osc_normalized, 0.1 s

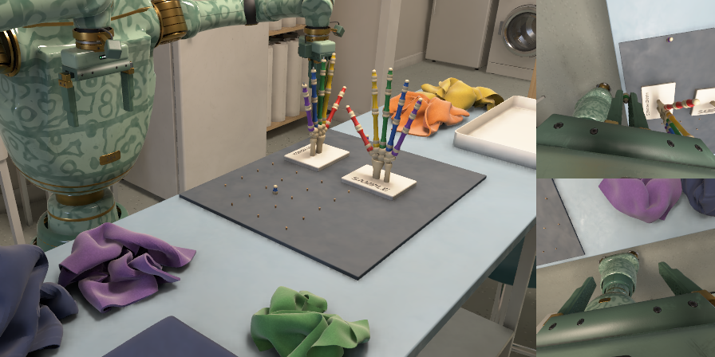R 381 -156 1040, 0 0 -100, 0 -100 0, 110. L 394 503 961, 2 0 -100, 93 -37 2, 11. Base. Camera 1269 -737 1391, -58 70 -43, 76 65 2

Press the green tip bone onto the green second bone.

[0.000, 0.000, 0.000, 0.000, 0.000, 0.000, -1.00, -0.013, -0.060, 0.124, 0.004, 0.001, 0.057, 1.00, 0.000, 0.000, 0.000]
